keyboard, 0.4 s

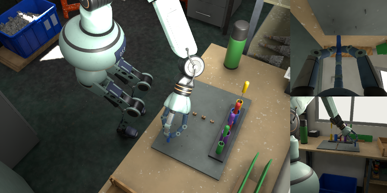R 21 820 439, -33 71 -63, 59 -36 -72, 12, tips 0 -13 146, 13 7 147, -11 6 146. Base. Camera 905, -6 80 59, 100 8 0

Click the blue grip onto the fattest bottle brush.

> r10 x12 thumb 0 1 -1 index -2 0 -1 middle 1 -1 -1
